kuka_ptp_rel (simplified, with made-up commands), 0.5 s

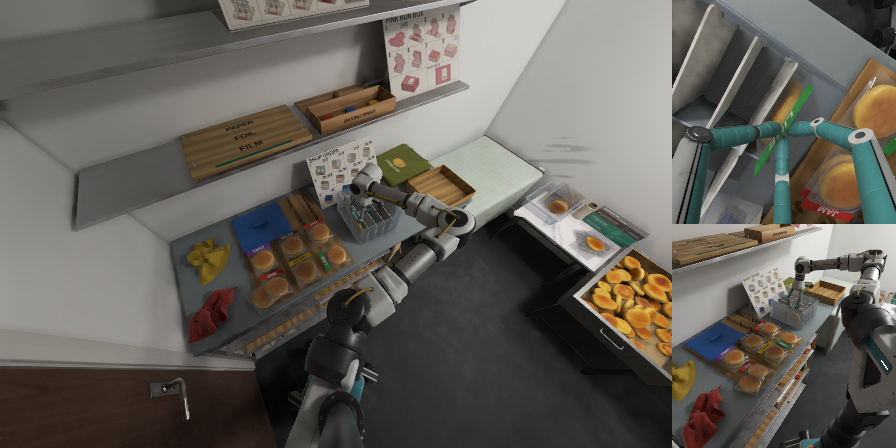R joints 73 128 -84 112 102 -76 -68, 147 -708 133, 6 6 -100, 63 77 8, 6, tips 0 -10 199, 7 5 199, -8 3 199. Torso joints 392. Base. Head -68 56. Camera 13 -79 1054, 21 -51 -84, -93 -37 0

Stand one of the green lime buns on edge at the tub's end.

PTP_REL {A1 -0.11, A2 0.36, A3 0.95, A4 0.10, A5 0.44, A6 -0.79, A7 -0.09}
GRIP(3.1)
